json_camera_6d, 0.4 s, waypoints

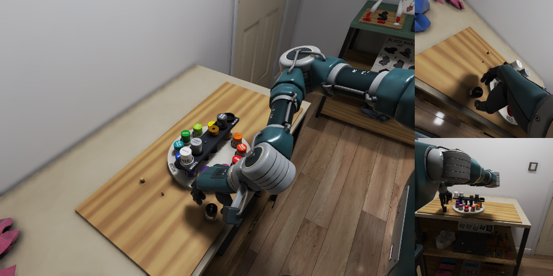R 11 162 597, 1 71 71, -85 -37 38, 49, tips 15 15 124, 23 78 125, 7 78 125, -10 40 66, -21 39 60. Base. Camera 609, -1 -71 -71
{"arm": {"position": [0.011, 0.162, 0.597], "rotation": [-0.525, 0.604, -0.600, -0.851, -0.367, 0.375], "gripper": 0.049, "thumb": [0.015, 0.015, 0.124], "index": [0.023, 0.078, 0.125], "middle": [0.007, 0.078, 0.125], "ring": [-0.010, 0.040, 0.066], "little": [-0.021, 0.039, 0.060]}, "base": [0.000, 0.000, 0.000]}

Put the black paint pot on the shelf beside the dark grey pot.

{"arm": {"position": [0.011, 0.173, 0.606], "rotation": [-0.524, 0.601, -0.604, -0.851, -0.360, 0.381], "gripper": 0.038, "thumb": [0.015, 0.023, 0.124], "index": [0.023, 0.071, 0.125], "middle": [0.007, 0.071, 0.125], "ring": [-0.010, 0.040, 0.066], "little": [-0.021, 0.039, 0.060]}, "base": [0.000, 0.000, 0.000]}
